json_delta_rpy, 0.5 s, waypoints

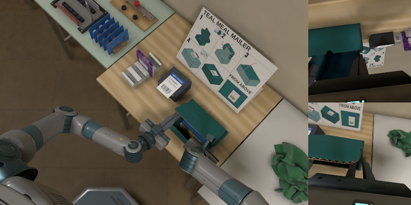R 643 -133 134, 55 1 -84, -1 -100 -1, 20. L 646 58 118, 95 0 -32, -1 100 -2, 2. Base. Camera 291 -187 1333, 25 27 -93, 71 -70 -1

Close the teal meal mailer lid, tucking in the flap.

{"right": {"position": {"x": -25.0, "y": -11.4, "z": 29.5}, "rotation": {"roll": -3.9, "pitch": 2.3, "yaw": 8.9}}, "left": {"position": {"x": 0.3, "y": -0.3, "z": -0.1}, "rotation": {"roll": 0.3, "pitch": 0.4, "yaw": 0.0}, "grip": 0.00}, "base": {"forward": 0.1, "left": -0.4, "turn_left": 0.0}}
